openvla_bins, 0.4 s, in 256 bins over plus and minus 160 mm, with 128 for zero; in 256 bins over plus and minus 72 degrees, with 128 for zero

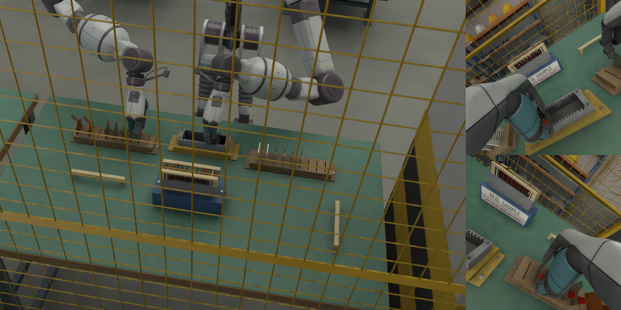R -334 -85 1950, -6 70 71, -15 69 -70, 29, tips 22 24 153, 22 91 154, 9 55 81. L -80 -73 1949, -9 70 71, 14 -70 70, 29, tips 22 -23 154, 22 -91 155, 9 -56 80. Base. Camera 1420, 6 -70 -71

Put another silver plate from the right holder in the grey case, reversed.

128 124 124 128 128 128 29 128 128 128 128 128 128 128 129 127 128 128 128 128 128 128 32 128 132 129 128 125 128 128 128 128 128 128 128
